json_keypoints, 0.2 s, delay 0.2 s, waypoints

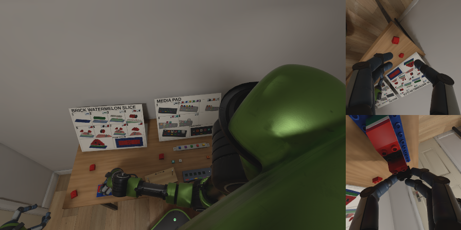R 479 70 942, 34 57 -75, -69 69 21, 18, tips 0 -19 145, 12 23 147, -12 10 143. L 524 310 1045, 49 -42 -77, 87 19 45, 45, tips 0 32 145, 12 -30 147, -12 -31 147. Base. Camera 88 -50 1815, 45 -42 -79, -68 -74 0
{"right": {"points": [438.2, 1.5, 1031.9, 492.6, 56.6, 938.3, 466.3, 83.0, 946.2], "thumb": [0.0, -18.8, 145.4], "index": [11.5, 22.9, 146.5], "middle": [-11.5, 9.8, 143.2]}, "left": {"points": [464.9, 360.3, 1136.5, 551.8, 316.3, 1059.3, 495.3, 304.2, 1029.8], "thumb": [0.0, 31.6, 145.3], "index": [11.5, -30.0, 146.7], "middle": [-11.5, -30.7, 147.0]}, "base": [0.0, 0.0, 0.000]}

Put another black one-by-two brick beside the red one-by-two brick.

{"right": {"points": [438.5, 1.2, 1032.2, 487.8, 61.1, 940.0, 472.2, 76.9, 944.7], "thumb": [0.0, -8.3, 141.8], "index": [11.5, 6.2, 140.7], "middle": [-11.5, 10.0, 143.5]}, "left": {"points": [465.0, 360.2, 1136.5, 551.9, 316.2, 1059.3, 495.4, 304.1, 1029.8], "thumb": [0.0, 32.2, 145.4], "index": [11.5, -30.0, 147.0], "middle": [-11.5, -30.8, 146.9]}, "base": [0.2, 0.1, 0.000]}
